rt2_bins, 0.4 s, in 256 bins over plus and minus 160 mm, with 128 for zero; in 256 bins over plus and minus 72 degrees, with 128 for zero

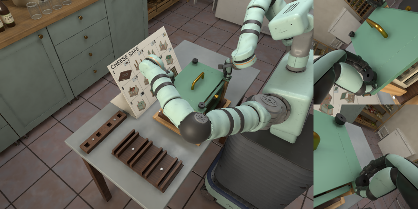R 313 40 210, -1 0 -100, 54 -84 -1, 20, tips 12 24 104, 20 56 105, 5 57 105. L 484 270 210, 0 0 -100, -6 100 0, 20, tips 14 -24 104, 20 -57 105, 5 -55 104. Base. Camera 92 860 917, 40 -52 -76, -80 -60 0

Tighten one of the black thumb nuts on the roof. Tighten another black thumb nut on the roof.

0 128 128 128 128 128 43 237 128 128 128 128 128 128 128 128 129 129 128 128 128 128 43 239 127 129 128 128 128 128 128 128 128 128 128 128
